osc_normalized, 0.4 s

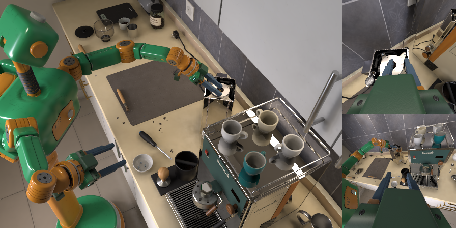R 422 -158 486, 31 80 -51, 81 -51 -30, 44. L 599 363 273, 76 13 -64, 18 -98 1, 31. Camera 716 -569 1262, -20 59 -78, 95 32 0

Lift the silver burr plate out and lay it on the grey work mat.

[0.000, 0.000, 0.000, 0.000, 0.000, 0.000, -0.11, 0.015, -0.002, -0.050, 0.000, 0.000, 0.000, 0.21]
